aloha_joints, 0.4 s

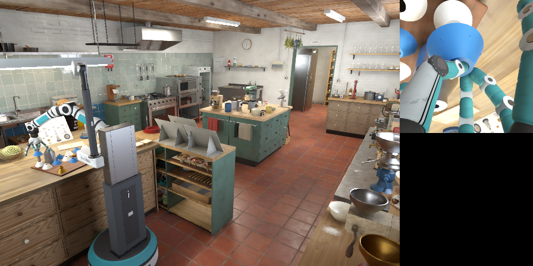R joints -29 50 69 -12 52 49, 706 307 154, 23 -6 -97, 94 -24 23, 5, tips 0 -9 145, 89 -29 145, 7 9 146, -7 9 146, -89 -29 145. Torso joints 795. Base. Camera -1758 1084 975, 59 -75 -30, -78 -62 0
[-0.498, 0.868, 1.202, -0.204, 0.903, 0.859, 0.03, 0.000, -0.009, 0.145, 0.089, -0.029, 0.145, 0.007, 0.009, 0.146, -0.007, 0.009, 0.146, -0.089, -0.029, 0.145, 0.795, 0.000, 0.000, 0.000]

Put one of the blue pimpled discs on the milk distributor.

[-0.498, 0.868, 1.203, -0.204, 0.903, 0.858, 0.03, 0.000, -0.010, 0.145, 0.089, -0.029, 0.146, 0.007, 0.010, 0.146, -0.007, 0.010, 0.146, -0.089, -0.029, 0.145, 0.795, 0.000, 0.000, 0.000]
